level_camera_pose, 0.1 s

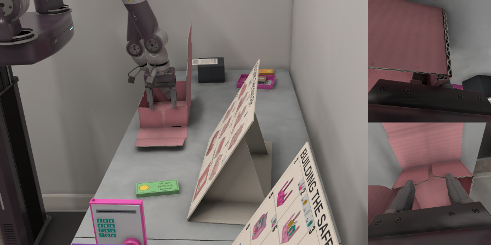R -101 579 1407, 2 99 14, -100 1 6, 64. L -87 637 1644, 50 86 2, 6 -5 100, 15. Base. Camera 666, -2 42 91, 100 5 0
R475645602502599514400501506064 L478659661550586502506495600015 B500500500

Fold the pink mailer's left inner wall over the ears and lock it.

R475646602502599514400501506064 L478661661552586503506493600012
